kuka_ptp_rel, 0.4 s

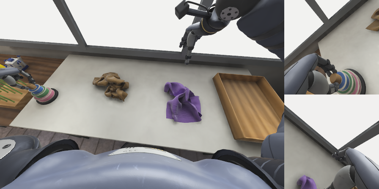R joints 95 46 -69 119 70 -98 67, 503 -158 282, 0 0 -100, 100 0 0, 96, tips 15 -12 123, 21 106 124, 4 106 125, -13 107 122, -28 104 102. L joints 53 106 -68 87 120 -44 -32, 401 638 126, 0 0 -100, -100 7 0, 21, tips 15 -26 125, 25 -62 126, 6 -62 125, -10 -42 58, -21 -41 53. Torso joints 618. Base. Head 3 58. Camera 119 5 535, 53 3 -85, 6 -100 0

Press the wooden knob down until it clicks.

R: PTP_REL {A1 0.01, A2 -0.11, A3 -0.04, A4 -0.08, A5 -0.03, A6 -0.02, A7 0.01}
L: PTP_REL {A1 0.01, A2 -0.10, A3 -0.03, A4 -0.15, A5 0.04, A6 -0.04, A7 -0.08}
L: GRIP(28.4)
L: SET_thumb({thumb_x 0.1, thumb_y 11.3, thumb_z 1.5})
L: SET_index({index_x 1.9, index_y -10.6, index_z 2.1})
L: SET_middle({middle_x 0.0, middle_y -6.3, middle_z 1.0})
L: SET_ring({ring_x 0.1, ring_y 0.1, ring_z 1.2})
L: SET_little({little_x -1.0, little_y -0.7, little_z 0.5})
